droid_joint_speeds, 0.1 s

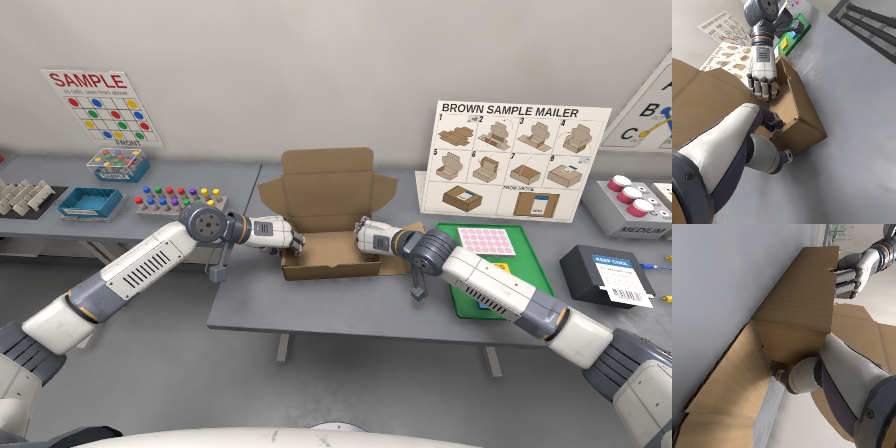R joints 35 36 -61 98 37 -28 -55, 589 -58 23, 80 3 -60, -6 100 -2, 0, tips 17 40 123, 25 52 125, 4 53 124, -12 52 120, -27 52 109. L joints 26 46 -40 103 78 -52 -54, 510 148 37, 25 -13 -96, -19 97 -18, 16, tips 15 -35 123, 23 -66 125, 6 -66 124, -10 -43 56, -22 -42 52. Torso joints 713. Base. Head 3 50. Camera 125 4 620, 64 4 -77, 6 -100 0

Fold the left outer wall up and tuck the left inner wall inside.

[0.00, 0.01, 0.00, 0.00, 0.01, 0.01, 0.00, 1.00, 0.000, 0.000, 0.000, 0.000, 0.000, 0.000, 0.000, 0.000, 0.000, 0.000, 0.000, 0.000, 0.000, 0.000, 0.000, -0.50, 0.09, 0.25, 0.14, 0.19, 0.72, -0.48, 0.99, 0.000, 0.000, 0.000, 0.000, 0.000, 0.000, 0.000, 0.000, 0.000, 0.000, 0.000, 0.000, 0.000, 0.000, 0.000, 0.000, 0.000, 0.000, 0.00, 0.00, 0.00]
